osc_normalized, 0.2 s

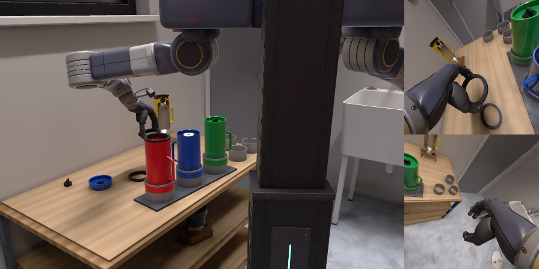R 476 -184 361, 0 0 -100, 96 28 0, 43, tips 15 17 124, 24 76 125, 6 76 125, -10 40 66, -22 39 59. L 507 428 188, -1 -12 -99, -96 29 -3, 81, tips 15 -1 124, 24 -96 125, 6 -97 125, -10 -43 56, -22 -42 51. Base. Camera -827 140 615, 95 6 -31, 6 -100 -1

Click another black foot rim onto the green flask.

[0.000, -0.002, 0.000, 0.000, 0.000, 0.000, 0.09, 0.000, 0.000, 0.000, 0.000, 0.000, 0.000, 0.000, 0.000, 0.000, 0.000, 0.000, 0.000, 0.000, 0.000, 0.000, 0.024, -0.257, 0.125, 0.014, -0.029, -0.218, -0.37, 0.000, 0.000, 0.000, 0.000, 0.000, 0.000, 0.000, 0.000, 0.000, 0.000, 0.000, 0.000, 0.000, 0.000, 0.000, 0.000, 0.000, 0.000]
